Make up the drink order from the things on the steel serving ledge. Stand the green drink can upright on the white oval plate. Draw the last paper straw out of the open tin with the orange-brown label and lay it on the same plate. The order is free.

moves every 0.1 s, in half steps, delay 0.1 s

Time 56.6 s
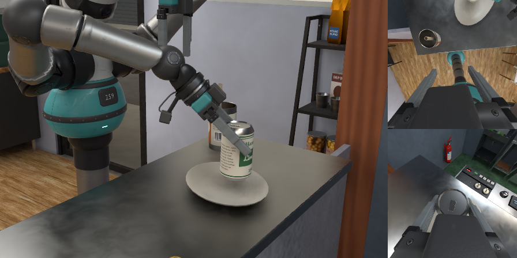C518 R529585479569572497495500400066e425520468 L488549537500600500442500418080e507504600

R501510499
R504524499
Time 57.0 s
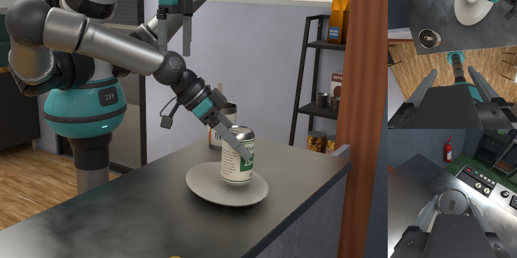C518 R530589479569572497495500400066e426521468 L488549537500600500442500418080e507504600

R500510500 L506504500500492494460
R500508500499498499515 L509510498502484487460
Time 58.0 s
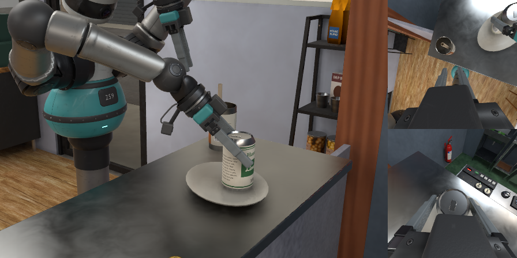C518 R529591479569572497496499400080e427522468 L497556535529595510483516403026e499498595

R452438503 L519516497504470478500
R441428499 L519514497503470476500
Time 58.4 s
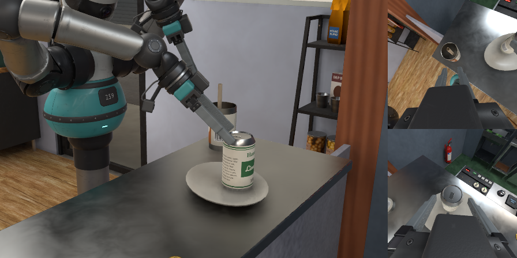C518 R519577478570572497496499400080e415518467 L501559535541589521509519402026e494495588

R425464443501502501500e410534481 L519516497503470479500
R426474435 L519516497503470476500
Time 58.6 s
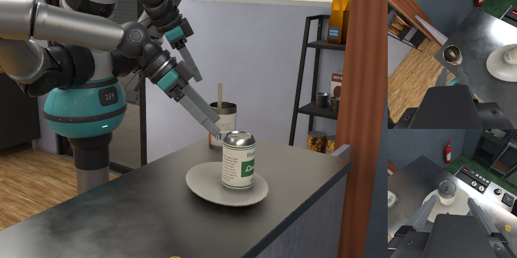C518 R511572474570572497496500400080e405518466 L503561535545585526521518404026e492495584

R428478431 L517514498503470476500
R433480434 L516514500503472479500
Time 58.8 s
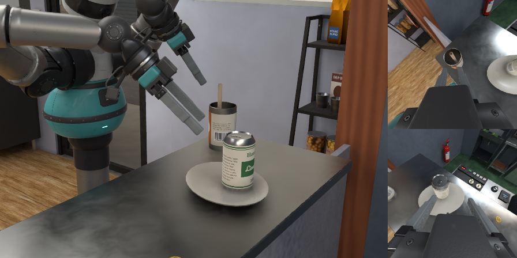C518 R501569465570572497495500400080e392526463 L505563535550579534537517408026e488495578

R450486453 L514512501503474482500e478504463
R472492474e478538490 L513510499502480485500
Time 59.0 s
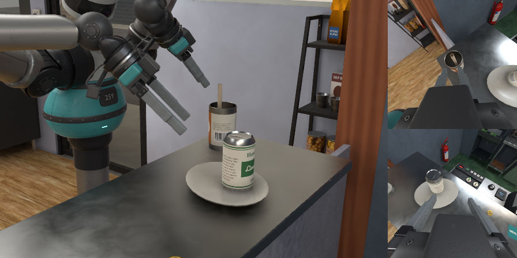C518 R495567459570572497496500400080e386530463 L507564535552575540547515413026e486496573

R481492482e493556483 L511508501501482486500
R485496484e495550486 L513512499502478485500
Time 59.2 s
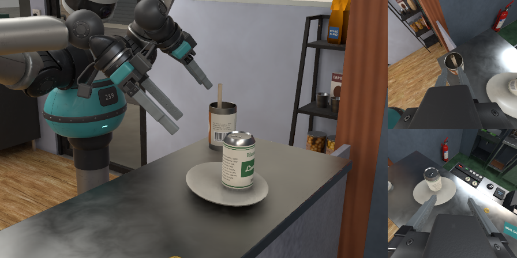C518 R493566458569572497496500400080e385535461 L508565535553572544553512416026e485496570

L514514498504472480500
L514514498504470478500
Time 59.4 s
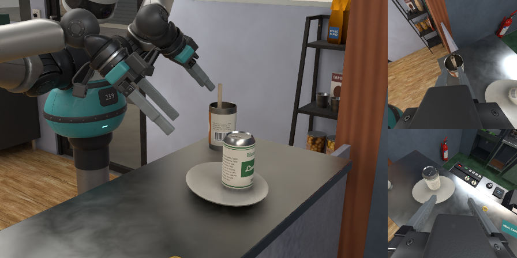C518 R492566456569572497496500400080e385538460 L509566535553569549560510421026e484497568

R503500500 L516514500501472477500
L511510501503476482500
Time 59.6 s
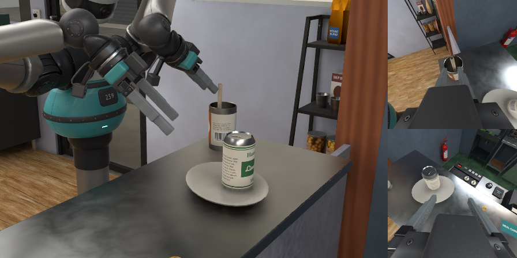C518 R492566456569572497496500400080e385538460 L511568534553564556569506428026e483500563

R500500500 L508508501502482485500
L504506499501490492500e505514485
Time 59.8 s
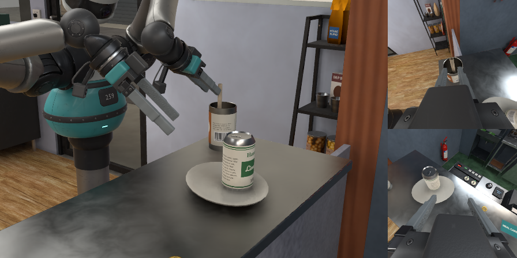C518 R492566456569572497496500400080e385538460 L512569534552560561575502434026e482502559

L501502499500496497500
hold
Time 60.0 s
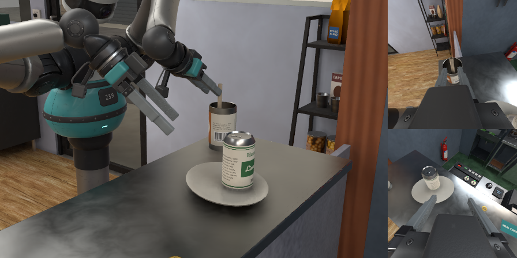C518 R492566456569572497496500400080e385538460 L512570534551559562577500436026e482504558

hold
hold
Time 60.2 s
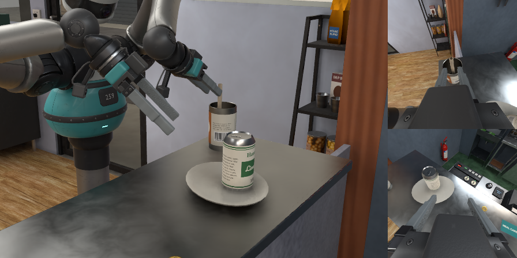C518 R492566456569572497496500400080e385538460 L512570534551559563577500437026e482504557

L510512515
L521524527500500500497
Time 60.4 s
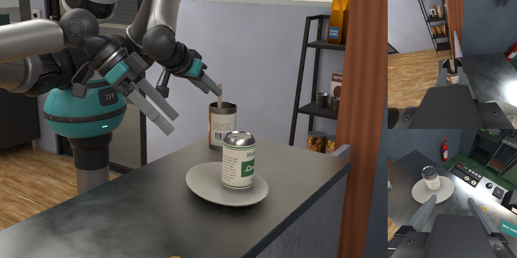C518 R492566456569572497496500400080e385538460 L513570534551559563577500437026e482504557

L525528531
L521524527500500500497
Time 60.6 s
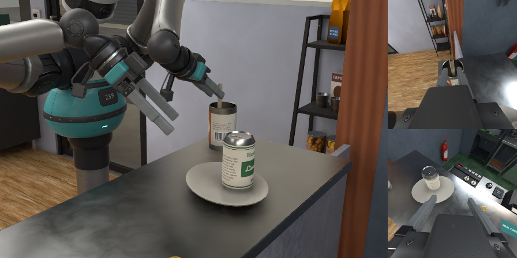C518 R492566456569572497496500400080e385538460 L516573539551559563577500437023e485504560

L513514515
L504504504500500500497
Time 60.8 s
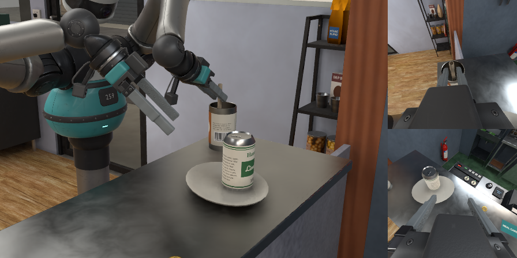C518 R492566456569572497496500400080e385538460 L517575541551558563577500437020e486504560

hold
L500500500499500501497
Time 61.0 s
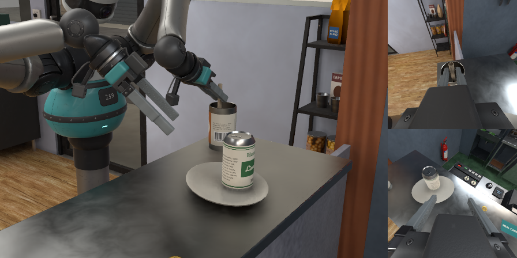C518 R492566456569572497496500400080e385538460 L518575541551558563577500437017e487504561

L500500500
L500500500500500500497
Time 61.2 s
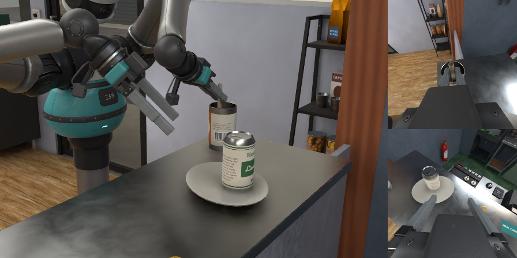C518 R492566456569572497496500400080e385538460 L518575541551559562577500437014e487504561

hold
L500500500500500500497
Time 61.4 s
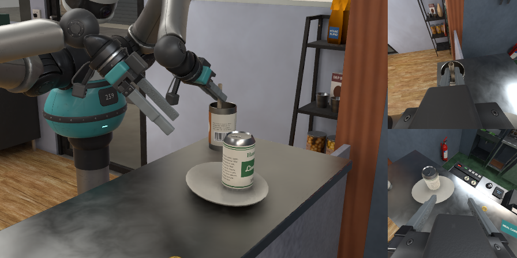C518 R492566456569572497496500400080e385538460 L518575541551559563577500437011e487504561

hold
hold
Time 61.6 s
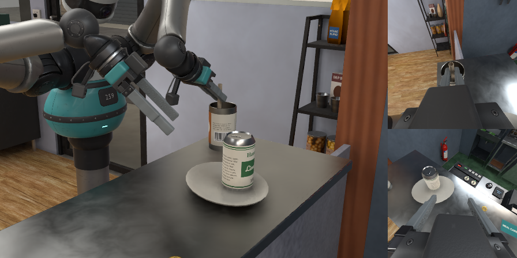C518 R492566456569572497496500400080e385538460 L518575541551559562577500437010e487504561

hold
L500472500
L500440500
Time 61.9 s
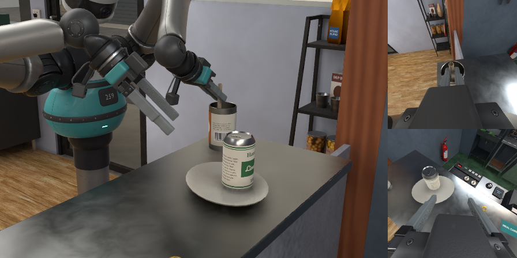C518 R492566456569572497496500400080e385538460 L518575541551559563577500437010e487503562

L500414500
L500398500e474470528
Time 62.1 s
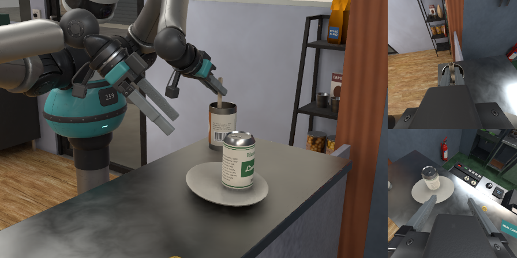C518 R492566456569572497496500400080e385538460 L518567541551559562577500437010e486500565

L497390497
L496396493500498500500
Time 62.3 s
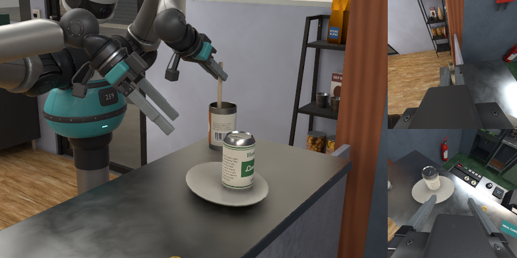C518 R492566456569572497496500400080e385538460 L518559541551559562577500437010e484498566

L497434484489494502500
L496474477474488504500
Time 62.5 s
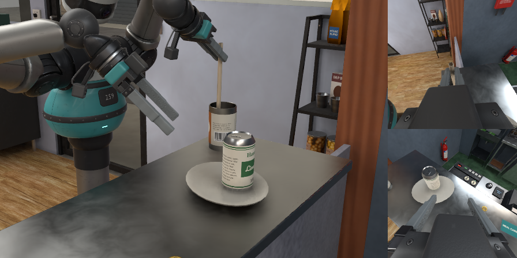C518 R492566456569572497496500400080e385538460 L517547540551560562578500437010e482496568

L495498470467484505500
L492510464467482505500
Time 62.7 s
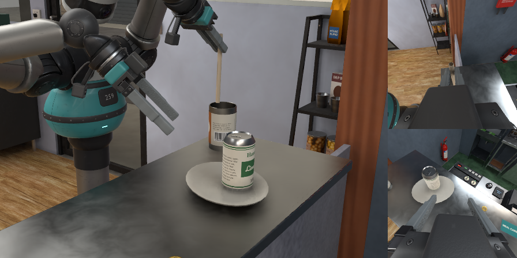C518 R492566456569572497496500400080e385538460 L517544537547566559580496440010e482496569

L490520461466482506500
L490528458466484506500
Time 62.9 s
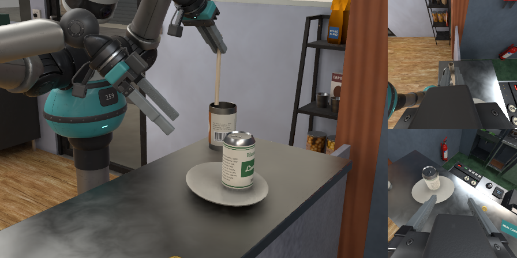C518 R492566456569572497496500400080e385538460 L516544534542574553584490447010e483496569

L490534458466484506500e508502503
L490540458467484505500
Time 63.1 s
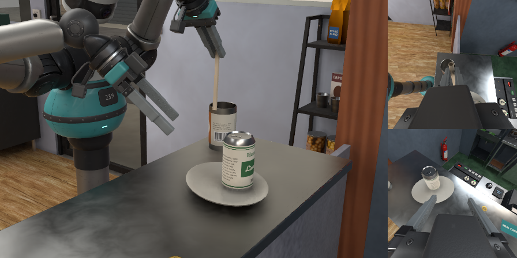C518 R492566456569572497496500400080e385538460 L515547529537581545588486454010e484497570

L488544457467484505500
L487550455467484508500
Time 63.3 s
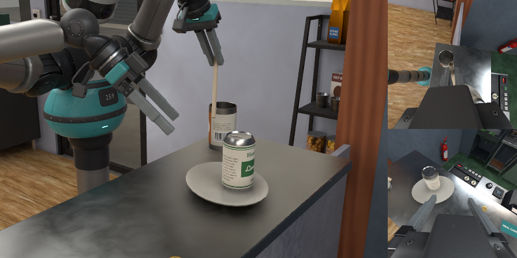C518 R492566456569572497496500400080e385538460 L513553524532588535591482463010e486497570

L488552457467484508500e536512513
L490552455466484506500
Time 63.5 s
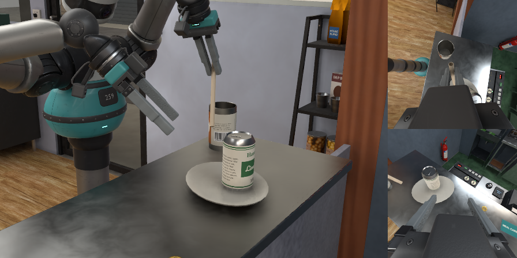C518 R492566456569572497496500400080e385538460 L512558519527593526594481471010e489499571

L489552454464482505500
L487550455466482506500
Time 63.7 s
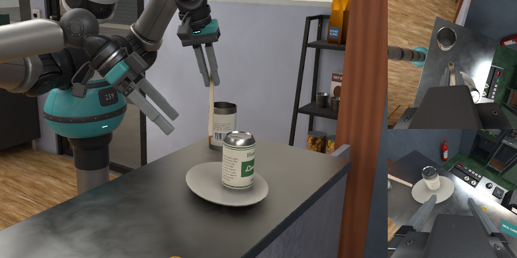C518 R492566456569572497496500400080e385538460 L511562515524595518595480477010e491499572

L487550455466484506500
L491548454466484506500
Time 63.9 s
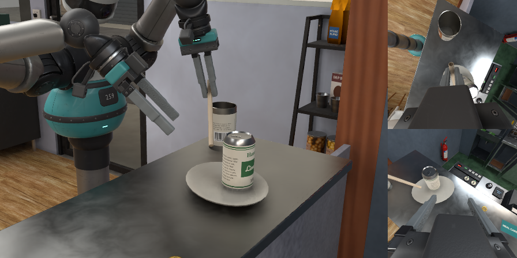C518 R492566456569572497496500400080e385538460 L509569509521598504597480489010e494500574

L491548454466484506500
L490548453466484506500
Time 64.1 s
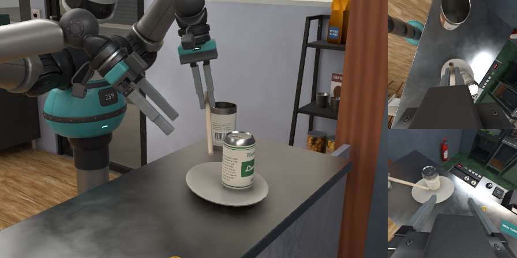C518 R492566456569572497496500400080e385538460 L508573506519598496598481495010e495501574

L489546454466484506500
L490546455466484506500
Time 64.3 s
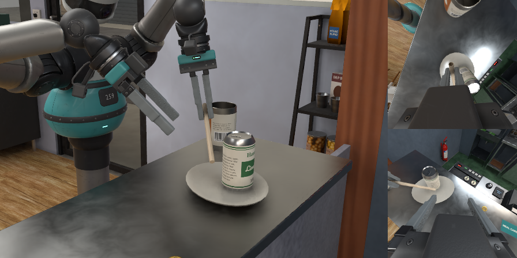C518 R492566456569572497496500400080e385538460 L507580499517597482599484505010e497502575

L493546456464482505500
L497548457464482505500
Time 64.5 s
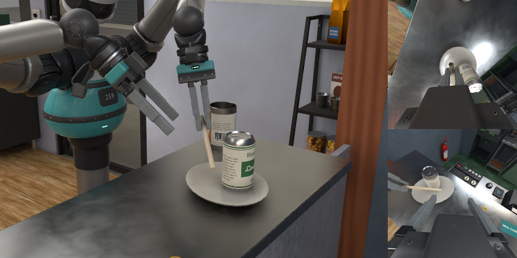C518 R492566456569572497496500400080e385538460 L506583496516595474598487511010e497502575

L502550463464484505500e497504487
L509554474467484505500e494506481
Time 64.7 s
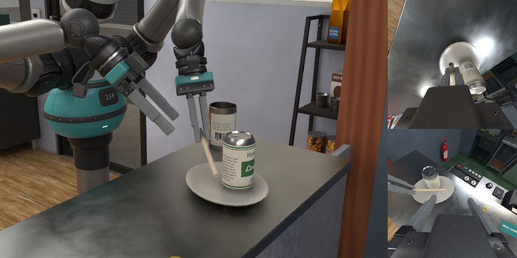C518 R492566456569572497496500400080e385538460 L506589491516591463598490519010e496502574

L512550487473486505500e480500475
L510538494480490504500e469496471
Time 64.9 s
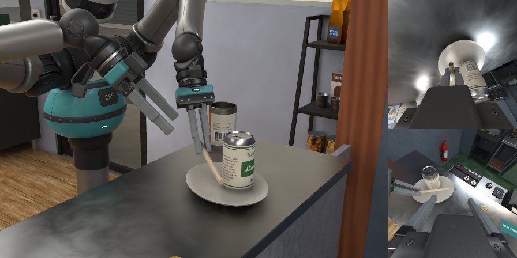C518 R492566456569572497496500400080e385538460 L506594488517586453596495526010e496503572

L506520498489496502500e477496480
hold
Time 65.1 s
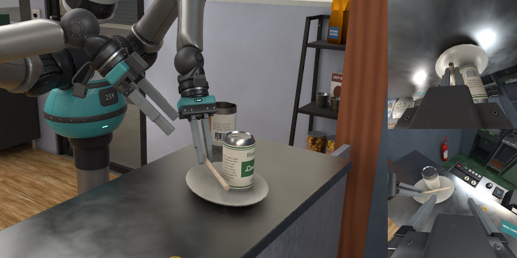C518 R492566456569572497496500400080e385538460 L508599488517583447596499530010e493502569

hold
hold
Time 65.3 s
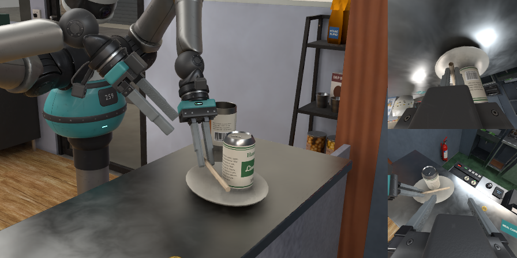C518 R492566456569572497496500400080e385538460 L508600488517582446595500530010e492502568

hold
hold
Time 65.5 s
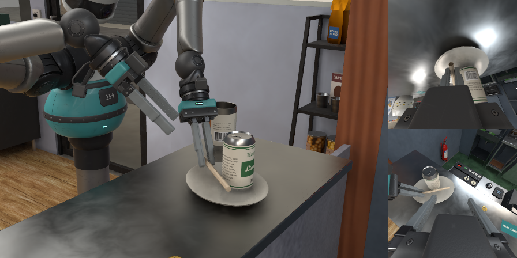C518 R492566456569572497496500400080e385538460 L508600488517582446595500530010e492502568

L503514497499500501495e512512495
L506528495e530524495
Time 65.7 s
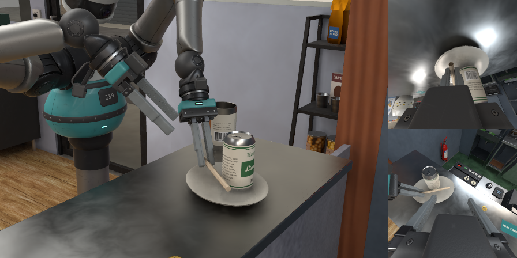C518 R492566456569572497496500400080e385538460 L508600488517582446595500530010e492502568

L507528496e536528498
L504518499499498499510e530522503
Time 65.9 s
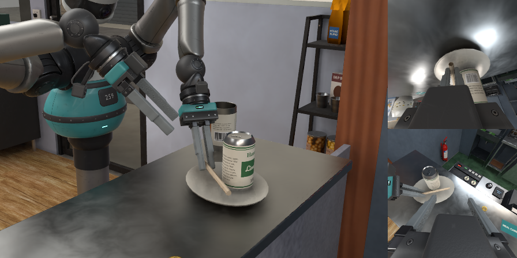C518 R492566456569572497496500400080e385538460 L508603487517582445595501530010e495505567

L500508500499498499509e517512504
L497502500500500500500e506504500
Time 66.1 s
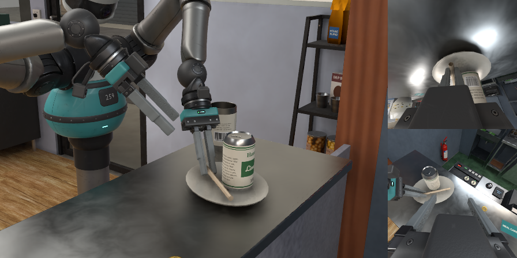C518 R492566456569572497496500400080e385538460 L509605487517582445595500530013e498507567

hold
L501498501
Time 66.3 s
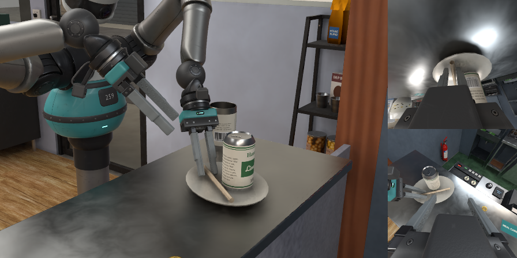C518 R492566456569572497496500400080e385538460 L508605487517582445595500531019e499508567

L495478515e506488524
L487454530e514480555
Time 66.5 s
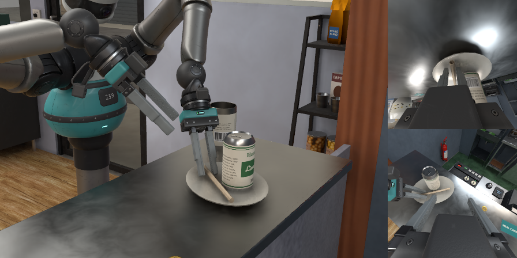C518 R492566456569572497496500400080e385538460 L509605487517582445595500530019e499507568

L478430541e518476578
L470414545500500500540e523482589
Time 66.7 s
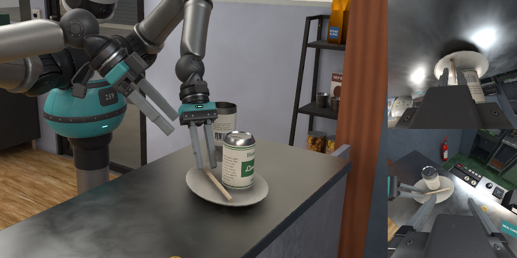C518 R492566456569572497496500400080e385538460 L507600490517582445595500531019e500505573

L463406543501500501540e524490591
L462410539501500501540e508488576
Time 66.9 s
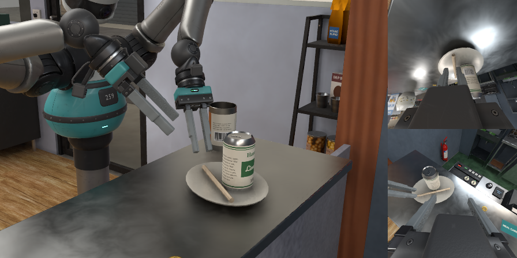C518 R492566456569572497496500400080e385538460 L504591495518581445595500531023e502503583

L468426531503502500540
L476448521501502499539
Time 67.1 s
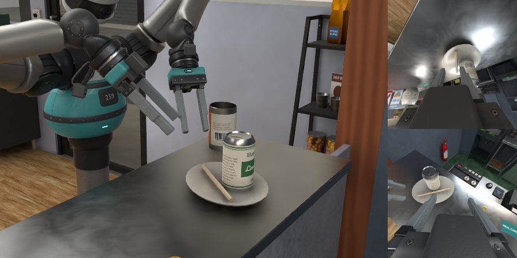C518 R492566456569572497496500400080e385538460 L500581499517582445595501531041e504502591

L487474509500500500500
L497492503
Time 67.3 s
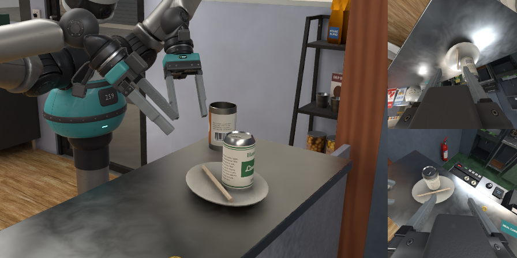C518 R492566456569572497496500400080e385538460 L497574502518582445595500530059e502500596

hold
hold
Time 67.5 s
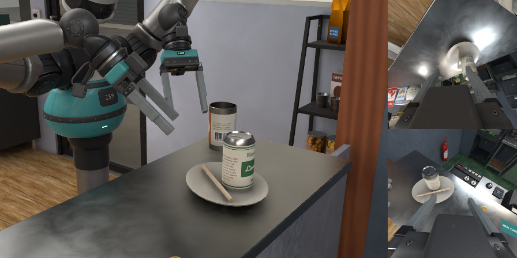C518 R492566456569572497496500400080e385538460 L497574502517582445595500530076e502500596

hold
hold
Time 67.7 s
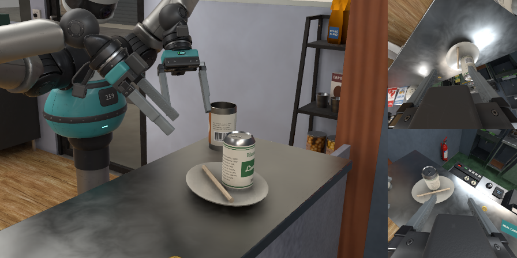C518 R492566456569572497496500400080e385538460 L497574502517582445595500530080e502500596

hold
hold
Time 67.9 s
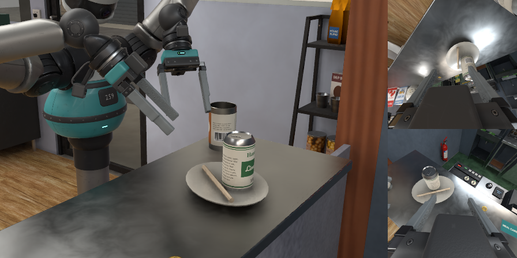C518 R492566456569572497496500400080e385538460 L497574502517582445595500530080e502500596

hold
hold
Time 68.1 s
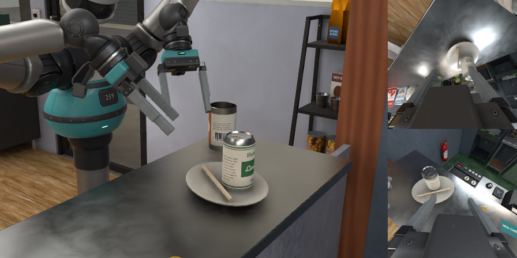C518 R492566456569572497496500400080e385538460 L497574502517582445595500530080e502500596

hold
hold
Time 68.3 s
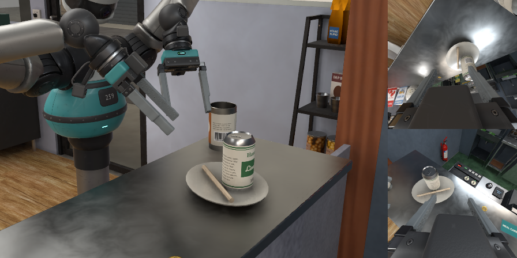C518 R492566456569572497496500400080e385538460 L497574502517582445595500530080e502500596

done
